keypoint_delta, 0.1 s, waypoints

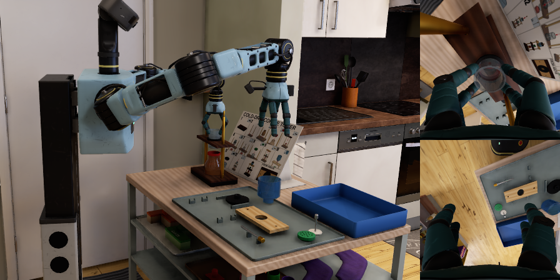R 193 296 1424, 0 100 0, -18 0 98, 112, tips 19 -66 131, 19 66 131, -19 66 131, -19 -66 131. L 33 468 2141, 0 100 0, 100 0 -9, 36, tips 18 26 131, 19 -26 131, -19 -26 131, -19 25 131. Base. Camera 1509, 1 23 97, 100 -3 0

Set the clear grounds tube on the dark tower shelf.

R500500499500500501500500501t500500500i500500500m500500500r500500500 L500500500493500501506500499t500499500i500502499m501502500r501498500 B500500500
